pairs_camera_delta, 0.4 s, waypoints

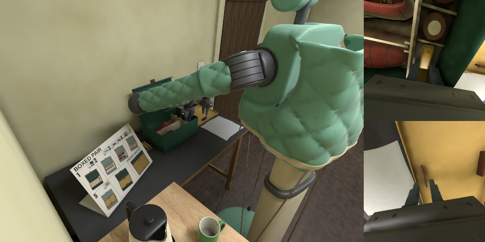R 200 -68 1688, -1 85 53, -72 -37 58, 26. L 46 12 1542, -1 85 53, 70 -37 61, 24. Base. Camera 1707, 1 -85 -53

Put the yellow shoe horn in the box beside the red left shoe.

R: position x=+0 y=+0 z=+0 | L: grip=+15 | base forward=+0 left=+0 turn_left=+0.0
